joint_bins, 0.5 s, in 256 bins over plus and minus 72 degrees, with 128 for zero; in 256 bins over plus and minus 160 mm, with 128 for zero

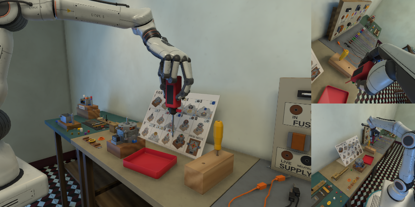R joints 36 10 85 -60 83 45, 470 -436 291, -3 0 -100, -14 -99 1, 35, tips 20 38 176, 34 94 178, 10 95 178, -15 61 79, -32 60 72. Torso joints 399. Base. Camera -80 -742 366, 81 56 -17, 57 -82 -1

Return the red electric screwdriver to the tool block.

142 150 105 130 127 125 38 128 128 128 128 128 128 128 128 128 128 128 128 128 128 128 128 128 128 128
